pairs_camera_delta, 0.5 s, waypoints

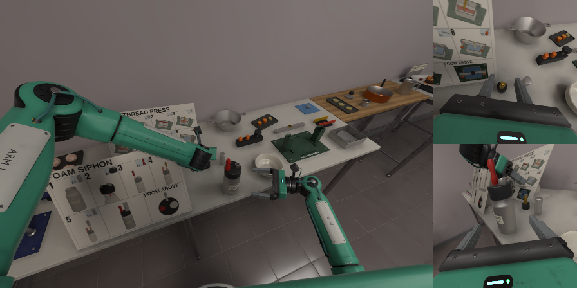R 159 157 715, -97 -4 25, 21 -69 70, 108. L -53 27 774, 3 -8 100, 100 5 -2, 45. Base. Camera 704, 0 -71 -70

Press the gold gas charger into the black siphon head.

R: position x=+1 y=+0 z=-1 | L: position x=-1 y=+11 z=+12 rotation rx=+2.7 ry=+0.3 rz=-1.7 | base forward=+0 left=+0 turn_left=+0.0
